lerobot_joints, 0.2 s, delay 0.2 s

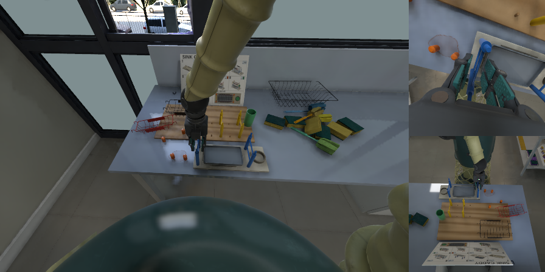R joints 157 -11 38 126 -12 -30 43, 472 98 102, 0 0 -100, 12 -99 0, 30. Torso joints 480. Camera 127 13 574, 64 11 -76, 16 -99 0
{"j1.pos": 157.3, "j2.pos": -11.1, "j3.pos": 38.3, "j4.pos": 126.4, "j5.pos": -12.0, "j6.pos": -29.8, "j7.pos": 42.9, "grip.pos": 27, "t1.pos": 479.9}

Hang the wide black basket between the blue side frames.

{"j1.pos": 159.3, "j2.pos": -9.2, "j3.pos": 39.1, "j4.pos": 125.8, "j5.pos": -11.6, "j6.pos": -33.2, "j7.pos": 42.3, "grip.pos": 27, "t1.pos": 480.0}
